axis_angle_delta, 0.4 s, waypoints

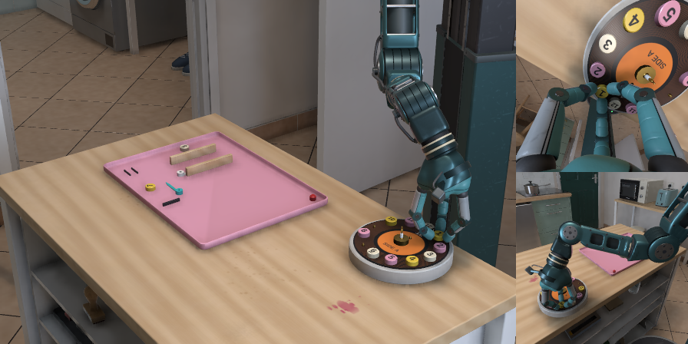R 130 461 50, 0 0 -100, 54 -84 0, 18, tips 0 -18 153, 15 9 152, -15 9 152. Base. Camera 684 1746 860, -15 -88 -45, -98 18 -2

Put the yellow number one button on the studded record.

position: 0.0 0.0 -0.4; rotation: -0.19 -0.61 0.77 0.1; gripper: 1.7; thumb: 0.0 0.0 0.0; index: 0.0 0.0 0.0; middle: 0.0 0.0 0.0
base: 0.0 0.0 0.0
